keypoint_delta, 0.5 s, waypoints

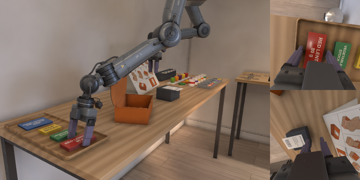R 122 224 1416, 0 100 1, -76 0 65, 34. L -204 379 751, -18 96 -23, -78 0 62, 77. Base. Camera 402, 0 24 97, 100 -2 0

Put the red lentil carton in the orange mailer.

L500499500521500483478500517 B500500500
